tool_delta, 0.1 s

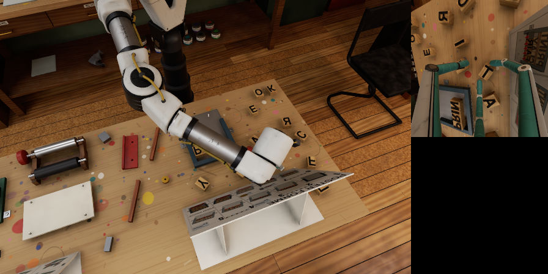R 186 798 437, 12 91 41, -27 42 -87, 59, tips 0 -36 200, 31 18 199, -31 18 199. Base. Camera 839, -2 84 54, 100 3 0

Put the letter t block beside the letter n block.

R500506512500500500494t500504500i496498500m504498500 B500500500
